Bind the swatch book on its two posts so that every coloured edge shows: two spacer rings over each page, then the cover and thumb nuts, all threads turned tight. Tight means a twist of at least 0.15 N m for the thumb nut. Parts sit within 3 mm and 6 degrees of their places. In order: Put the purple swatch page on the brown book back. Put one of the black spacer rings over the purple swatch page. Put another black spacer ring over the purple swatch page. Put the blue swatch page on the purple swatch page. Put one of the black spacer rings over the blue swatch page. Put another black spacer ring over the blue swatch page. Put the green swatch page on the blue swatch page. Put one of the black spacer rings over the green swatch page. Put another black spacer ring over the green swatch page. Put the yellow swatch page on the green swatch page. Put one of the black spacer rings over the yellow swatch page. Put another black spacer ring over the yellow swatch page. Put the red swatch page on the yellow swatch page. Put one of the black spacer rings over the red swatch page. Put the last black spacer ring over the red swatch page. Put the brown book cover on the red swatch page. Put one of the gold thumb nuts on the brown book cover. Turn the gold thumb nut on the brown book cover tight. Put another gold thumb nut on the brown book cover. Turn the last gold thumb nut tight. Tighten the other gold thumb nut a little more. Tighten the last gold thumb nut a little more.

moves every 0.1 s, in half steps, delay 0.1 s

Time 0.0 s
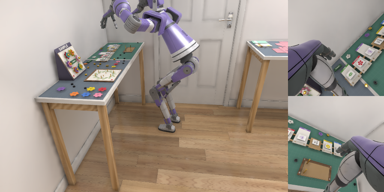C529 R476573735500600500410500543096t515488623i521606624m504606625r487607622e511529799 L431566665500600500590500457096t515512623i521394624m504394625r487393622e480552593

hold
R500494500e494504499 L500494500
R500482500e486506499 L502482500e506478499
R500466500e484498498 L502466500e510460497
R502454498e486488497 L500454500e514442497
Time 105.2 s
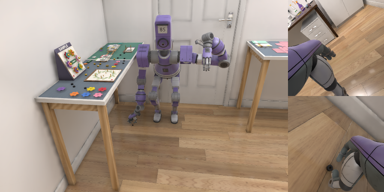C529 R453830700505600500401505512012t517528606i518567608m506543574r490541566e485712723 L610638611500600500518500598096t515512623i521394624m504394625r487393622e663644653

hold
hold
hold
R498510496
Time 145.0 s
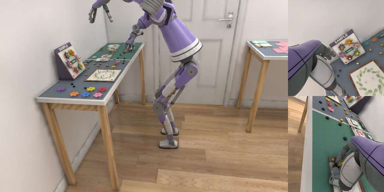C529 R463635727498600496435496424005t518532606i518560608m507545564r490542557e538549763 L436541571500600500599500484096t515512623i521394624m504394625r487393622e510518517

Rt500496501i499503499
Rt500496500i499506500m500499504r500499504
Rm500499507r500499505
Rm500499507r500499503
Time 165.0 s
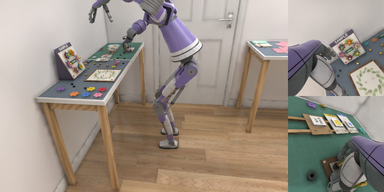C529 R451635730497600502448496585025t516519607i516575608m506544570r489542562e518564757 L436541571500600500599500484096t515512623i521394624m504394625r487393622e510518517

Rt500497500m500500503
Rt501500500
hold
R500490500
R500466500
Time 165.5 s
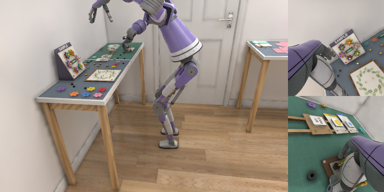C529 R451635730497600502448496585030t516516607i516578607m506544574r490541566e518564757 L436541571500600500599500484096t515512623i521394624m504394625r487393622e510518517

R500438500500498500500
R498414502500496500500
R490412515500488500500
R474432542500476500500
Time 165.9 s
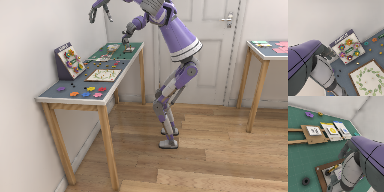C529 R451621730496600502446496584030t516516607i516578607m506544574r490541566e520560759 L436541571500600500599500484096t515512623i521394624m504394625r487393622e510518517

R459462568500466498500
R451488581500462498500
R449504585500460500500
R449512583500460500500
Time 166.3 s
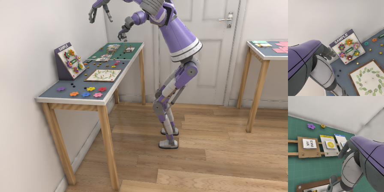C529 R443614744498600502427497569030t516516607i516578607m506544574r490541566e527553762 L436541571500600500599500484096t515512623i521394624m504394625r487393622e510518517

R449514587500460500500
R449514585500462500500
R449514585500462498500e472498497
R447514585500460498500e456502494
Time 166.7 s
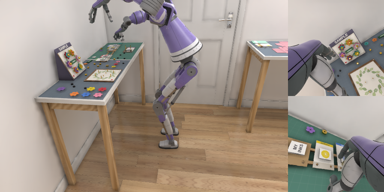C529 R432617762499600501411499545030t516516607i516578607m506544574r490541566e528552762 L436541571500600500599500484096t515512623i521394624m504394625r487393622e510518517

R447516587500462500500e447514489
R452526579500464500500
R457538570502466500500
R469546549502474500500
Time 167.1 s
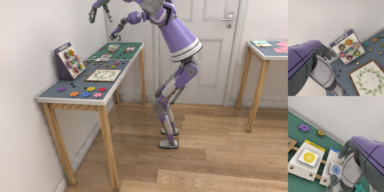C529 R422621779500600499402500520030t516516607i516578607m506544574r490541566e517555760 L436541571500600500599500484096t515512623i521394624m504394625r487393622e510518517

R483546526502486500500
R495530510
hold
hold
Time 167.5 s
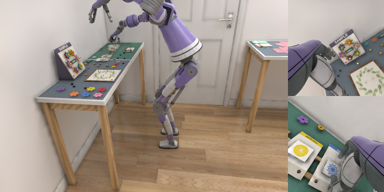C529 R418628784500600500401500510030t516516607i516578607m506544574r490541566e508561755 L436541571500600500599500484096t515512623i521394624m504394625r487393622e510518517

hold
R500514502
R502528502
R500532500
